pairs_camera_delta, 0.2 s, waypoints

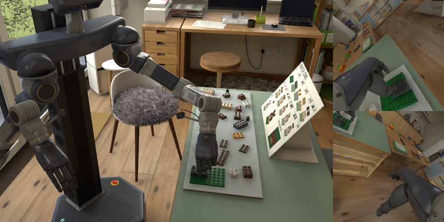R -331 214 1018, 0 86 52, 76 33 -55, 96, tips 15 -12 123, 21 106 124, 4 106 125, -13 107 122, -28 104 102. L 123 210 1155, 1 85 52, 16 -51 84, 24, tips 15 -20 125, 15 -74 125, 6 -44 74, -10 -41 66, -22 -39 60. Base. Camera 1601, 0 -86 -51

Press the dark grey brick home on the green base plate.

R: position x=+0 y=+0 z=+0 | L: position x=-16 y=+2 z=+4 rotation rx=+0.0 ry=+0.0 rz=+0.1 grip=+1 thumb thumb_x=-1 thumb_y=+0 thumb_z=+0 index index_x=+0 index_y=+0 index_z=+0 middle middle_x=+0 middle_y=+0 middle_z=+0 ring ring_x=+0 ring_y=+0 ring_z=-1 little little_x=+0 little_y=+0 little_z=+0 | base forward=+0 left=+0 turn_left=+0.0
